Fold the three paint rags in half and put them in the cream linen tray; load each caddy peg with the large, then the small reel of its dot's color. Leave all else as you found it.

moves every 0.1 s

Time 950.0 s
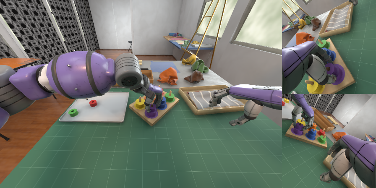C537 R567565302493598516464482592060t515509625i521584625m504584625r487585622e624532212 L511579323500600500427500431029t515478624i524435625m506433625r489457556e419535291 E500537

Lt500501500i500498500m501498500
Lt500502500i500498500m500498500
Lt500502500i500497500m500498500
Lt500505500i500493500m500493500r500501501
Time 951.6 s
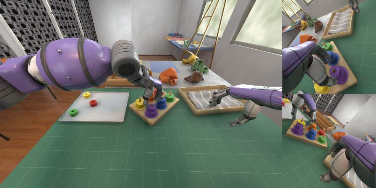C537 R567565302493598516464482592060t515509625i521584625m504584625r487585622e624532212 L509571323500600500427500431048t515485624i524422626m507422625r490460566e418530290 E500537

L482483505
L475490506
L472496507
L468498508
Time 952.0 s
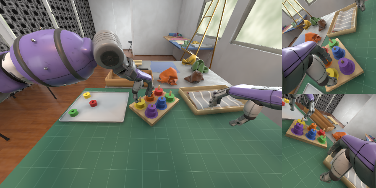C537 R567565302493598516464482592060t515509625i521584625m504584625r487585622e624532212 L498567326500600500427500431048t515485624i524422626m507422625r490460566e411529286 E500537

L465499509
L462499509e475501483
L462499509e476500482
L463499509
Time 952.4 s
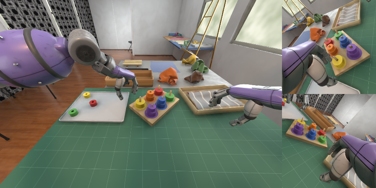C537 R567565302493598516464482592060t515509625i521584625m504584625r487585622e624532212 L484566330500600500427500431048t515485624i524422626m507422625r490460566e400530279 E500537

L463500510
L463501510
L464501509
L463502509
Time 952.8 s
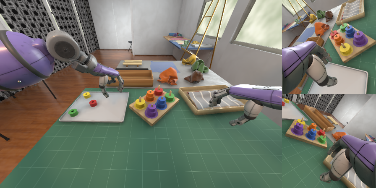C537 R567565302493598516464482592060t515509625i521584625m504584625r487585622e624532212 L465566334500600500427500431048t515485624i524422626m507422625r490460566e392532272 E500537

L463504509
L463506509e488503486
L464507509e489500486
L466509509
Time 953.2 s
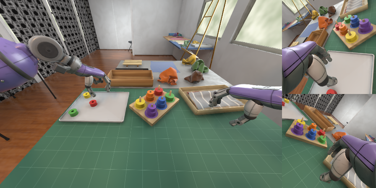C537 R567565302493598517464482592060t515509625i521584625m504584625r487585622e624532212 L449569339500600500427500431048t515485624i524422626m507422625r490460566e387534266 E500537

L468510508
L471512507
L474514506
L479521505
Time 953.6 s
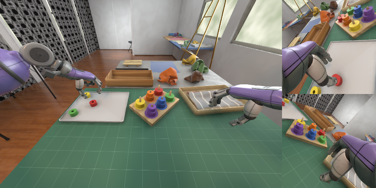C537 R567565302493598516464482592060t515509625i521584625m504584625r487585622e624532212 L437575342500600500427500431048t515485624i524422626m507422625r490460566e384537262 E500537

L484528504
L491530503
L497527501
L500521500
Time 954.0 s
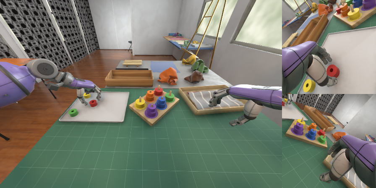C537 R567565302493598516464482592060t515509625i521584625m504584625r487585622e624532212 L434587342500600500427500431048t515485624i524422626m507422625r490460566e384541261 E500537

L500514500
L500508500
hold
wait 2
Lt500495500i500505500m500505500
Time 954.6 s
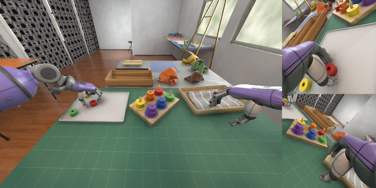C537 R567565302493598516464482592060t515509625i521584625m504584625r487585622e624532212 L434590342500600500427500431048t515485624i524422626m507422625r490460566e384543261 E500537

hold
Lt500495500i500505500m500505500
Lt500495500i500506500m500505500
Lt500496500i500506500m500505500
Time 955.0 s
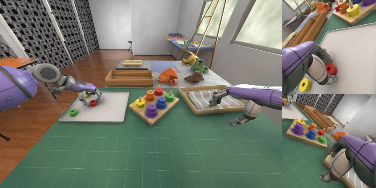C537 R567565302493598516464482592060t515509625i521584625m504584625r487585622e624532212 L434590342500600500427500431036t515479625i524428626m507428625r490460566e384543261 E500537

Lt500496500i500506500m500505500
Lt500495500i500506500m500505500
Lt500498500i500501500m500501500
Lt501492498i499503499m499502499r500500499
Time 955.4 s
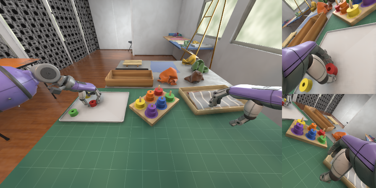C537 R567565302493598516464482592060t515509625i521584625m504584625r487585622e624532212 L434590342500600500427500431031t515478625i524433626m507432626r490460566e384543261 E500537

Lt501487497i499505498m499504498r500500497
Lt501484496i499507498m499506498
Lt501486497i499508498m500507498r500500497
Lt501485497i499509498m500508498r500500497
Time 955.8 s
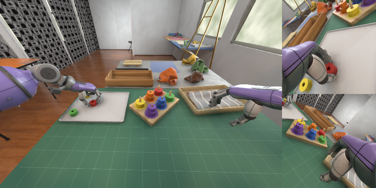C537 R567565302493598516464482592060t515509625i521584625m504584625r487585622e624532212 L434590342500600500427500431028t515476624i524433626m506431625r490460563e384543261 E500537

hold
Lr500500497
hold
Lt501485496r500499497
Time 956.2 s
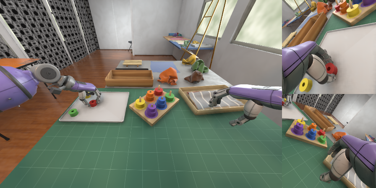C537 R567565302493598516464482592060t515509625i521584625m504584625r487585622e624532212 L434590342500600500427500431028t515476625i524434626m506432625r490460559e384543261 E500537

L500497500
L500492500
L500485500r500499499
L500479500e499490499
